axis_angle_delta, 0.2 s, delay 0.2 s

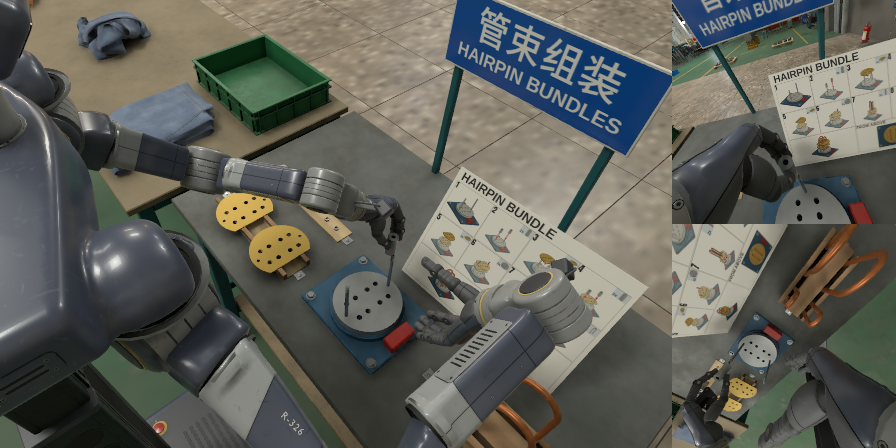R 448 -314 307, -1 95 -31, -7 -31 -95, 96, tips 15 -12 123, 21 106 124, 4 106 125, -13 107 122, -28 104 102. L 537 -144 210, 11 -33 -94, -97 -25 -2, 15, tips 15 -34 124, 23 -65 125, 6 -64 125, -10 -42 56, -22 -42 51. Base. Camera 71 -527 942, 42 50 -76, 77 -63 1

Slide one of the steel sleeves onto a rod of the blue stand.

right position: 0.0 0.1 0.0
left position: 0.0 -0.9 -0.2; rotation: -0.78 -0.32 -0.53 0.2; gripper: 0.0; thumb: 0.1 -1.2 -0.4; index: -0.1 0.6 -0.2; middle: 0.0 0.6 -0.3; ring: 0.0 0.0 0.0; little: 0.1 0.1 0.1
base: 0.0 0.0 0.0
